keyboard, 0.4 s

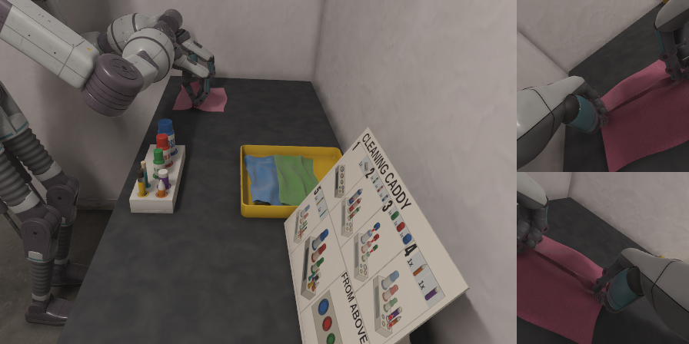R -194 570 1375, 1 100 1, 100 -1 2, 0, tips 24 46 152, 37 59 154, 7 56 152. L -203 572 1576, 0 100 1, -100 0 -3, 0, tips 23 -58 151, 30 -78 153, 5 -67 154. Base. Camera 611, 3 54 84, 100 -6 0

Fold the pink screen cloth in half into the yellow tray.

R> d1 r22 L> a2 r22 s1 index 0 1 0
